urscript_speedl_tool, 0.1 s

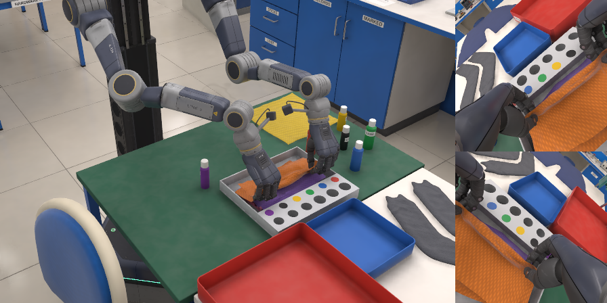R 102 903 1102, -8 98 20, 68 20 -70, 1, tips 16 41 123, 21 56 125, 4 59 124, -12 52 122, -28 54 109. L 250 905 1211, -17 98 14, -46 -20 87, 0, tips 16 -44 122, 21 -59 125, 4 -59 125, -12 -56 122, -27 -57 109. Base. Camera 958, 0 57 82, 100 0 0

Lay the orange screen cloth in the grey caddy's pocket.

speedl(in_tool([0.000, 0.000, 0.000, 0.00, 0.00, 0.00]), a=5) # right
rq_move(255) # right
set_thumb([-0.005, -0.027, 0.004]) # right
set_index([0.003, 0.025, 0.010]) # right
set_middle([0.004, 0.011, 0.005]) # right
set_ring([0.000, 0.020, 0.000]) # right
set_little([0.000, 0.020, 0.000]) # right
speedl(in_tool([0.000, 0.000, 0.000, 0.00, 0.00, 0.00]), a=5) # left
rq_move(255) # left
set_thumb([-0.001, 0.029, 0.006]) # left
set_index([0.004, -0.015, 0.005]) # left
set_middle([0.000, -0.012, 0.000]) # left
set_ring([0.000, -0.015, 0.000]) # left
set_little([0.000, -0.015, 0.000]) # left
set_base([0.000, 0.000, 0.00])
